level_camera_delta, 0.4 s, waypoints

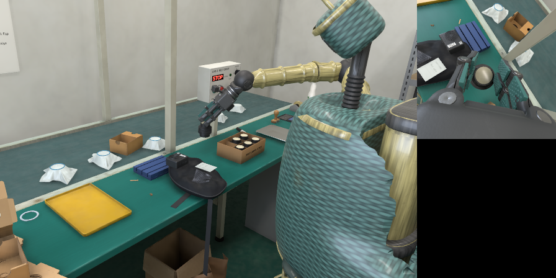R 6 491 1430, -68 73 -5, -8 0 100, 42. Base. Camera 1462, 2 38 93, 100 -4 0

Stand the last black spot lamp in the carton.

R613549586500497499490 B500500500
